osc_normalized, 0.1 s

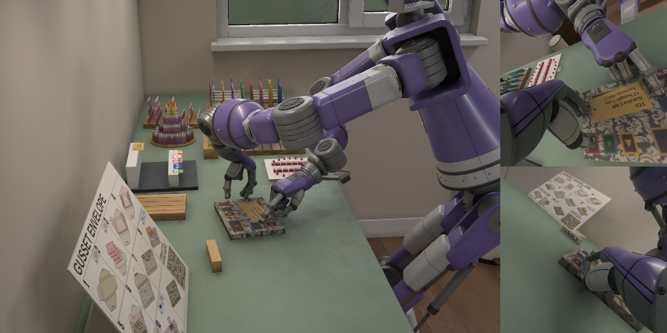R 379 196 -1, 27 26 -93, 68 63 37, 0, tips 33 78 94, 29 111 121, 5 40 64, -10 38 59. L 503 147 45, 18 12 -98, 61 76 21, 40, tips 15 -20 124, 24 -74 126, 6 -74 125, -10 -40 66. Base. Camera 132 1612 730, 21 -90 -37, -98 -22 -1

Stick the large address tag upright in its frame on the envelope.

[0.000, 0.000, 0.000, 0.000, 0.000, 0.000, 1.00, 0.000, 0.000, 0.000, 0.000, -0.006, 0.000, 0.000, 0.000, 0.000, 0.000, 0.000, 0.000, 0.006, -0.008, -0.002, -0.003, 0.015, -0.094, 0.17, 0.000, 0.000, 0.000, 0.000, 0.000, 0.000, 0.000, 0.000, 0.000, 0.000, 0.000, 0.000, 0.000, 0.000, 0.000]
